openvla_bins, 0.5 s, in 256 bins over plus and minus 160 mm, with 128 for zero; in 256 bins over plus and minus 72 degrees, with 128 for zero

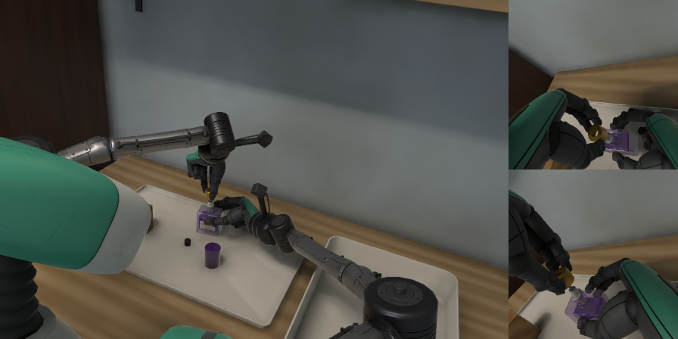R -100 111 993, -92 20 33, 21 -46 86, 34, tips 15 20 124, 24 69 126, 7 70 126, -10 43 56, -22 42 51. L -102 50 956, -9 87 48, 32 48 -82, 17, tips 15 -32 124, 24 -65 125, 6 -64 125, -10 -43 56, -22 -42 51. Base. Camera 638, 9 -87 -48

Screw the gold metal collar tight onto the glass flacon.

128 128 128 128 128 128 52 128 128 128 128 128 128 128 128 128 128 128 128 128 128 128 128 135 132 128 128 128 7 128 130 128 128 127 128 128 127 128 128 128 128 128 128 128 128 128 128
